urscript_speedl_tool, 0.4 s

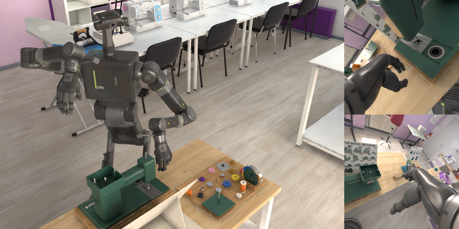R -415 745 1298, 0 100 0, -16 0 -99, 96, tips 15 -12 123, 21 106 124, 4 106 125, -13 107 122, -28 104 102. L -76 1183 1427, -12 97 22, -39 -25 89, 26, tips 15 -27 124, 24 -67 125, 6 -68 125, -10 -41 65, -21 -39 59. Base. Camera 1280, 0 52 85, 100 1 0

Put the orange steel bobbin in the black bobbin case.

speedl(in_tool([0.000, 0.000, 0.000, 0.00, 0.00, 0.00]), a=5) # right
rq_move(0) # right
set_thumb([0.000, 0.000, 0.000]) # right
set_index([0.000, 0.000, 0.000]) # right
set_middle([0.000, 0.000, 0.000]) # right
set_ring([0.000, 0.000, 0.000]) # right
set_little([0.000, 0.000, 0.000]) # right
speedl(in_tool([-0.217, -0.062, -0.020, -0.17, 0.01, -0.04]), a=5) # left
rq_move(176) # left
set_thumb([0.000, 0.000, 0.000]) # left
set_index([0.000, 0.000, 0.000]) # left
set_middle([0.000, 0.000, 0.000]) # left
set_ring([0.000, 0.000, 0.000]) # left
set_little([-0.003, -0.001, 0.000]) # left
set_base([0.000, 0.000, 0.000])
